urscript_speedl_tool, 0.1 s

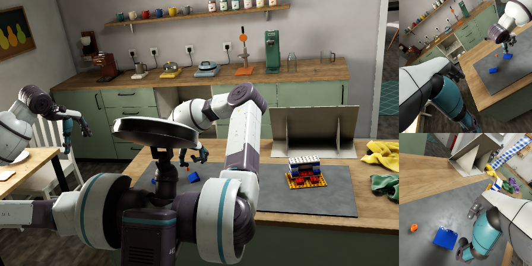R -135 861 1496, 0 100 -1, 98 0 18, 34, tips 23 21 137, 24 95 139, 9 55 93. L -559 567 1275, 0 100 0, -29 0 -96, 119, tips 21 14 152, 30 -130 154, 6 -130 154. Base. Camera 962, -5 42 90, 99 13 0

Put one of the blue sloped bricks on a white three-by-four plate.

speedl(in_tool([0.019, -0.072, 0.089, 0.01, 0.05, -0.31]), a=5) # right
rq_move(183) # right
set_thumb([0.000, 0.000, 0.000]) # right
set_index([0.000, 0.000, 0.000]) # right
set_middle([0.000, 0.000, 0.000]) # right
speedl(in_tool([0.000, 0.000, 0.000, 0.00, 0.00, 0.00]), a=5) # left
rq_move(0) # left
set_thumb([0.000, 0.000, 0.000]) # left
set_index([0.000, 0.000, 0.000]) # left
set_middle([0.000, 0.000, 0.000]) # left
set_base([0.000, 0.000, 0.00])
